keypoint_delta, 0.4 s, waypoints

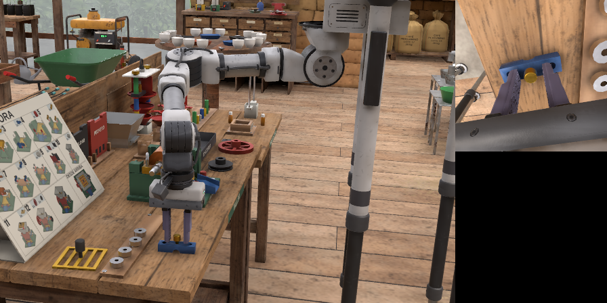R -96 565 1171, -1 100 -1, -99 -1 11, 30. Base. Camera 1399, 1 30 95, 100 -2 0

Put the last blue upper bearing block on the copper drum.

R500500500470499503530500497 B500500500
